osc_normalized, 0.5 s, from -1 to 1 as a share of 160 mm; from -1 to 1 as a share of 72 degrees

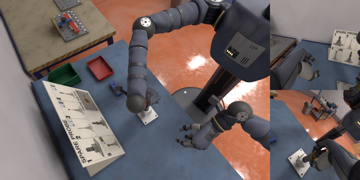R 509 -147 964, -1 1 -100, -97 -23 0, 25, tips 16 26 124, 24 66 125, 7 67 125, -10 43 56, -22 42 51. L 534 67 1053, 25 -56 -79, -92 -40 0, 15, tips 15 -26 125, 15 -67 125, 6 -44 75, -10 -40 66, -21 -39 60. Base. Camera 768 80 1723, -30 -37 -88, -76 65 -1

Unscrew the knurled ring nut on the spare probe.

[0.008, 0.002, 0.000, -0.003, 0.000, 0.131, 0.31, -0.005, -0.141, 0.032, 0.007, 0.077, 0.013, 0.001, 0.070, 0.017, 0.000, 0.000, 0.000, 0.000, 0.000, 0.000, 0.000, 0.000, 0.000, 0.000, 0.000, 0.000, 0.71, 0.000, 0.000, 0.000, 0.000, 0.000, 0.000, 0.000, 0.000, 0.000, 0.000, 0.000, 0.000, 0.000, 0.000, 0.000, 0.000, 0.000, 0.000]
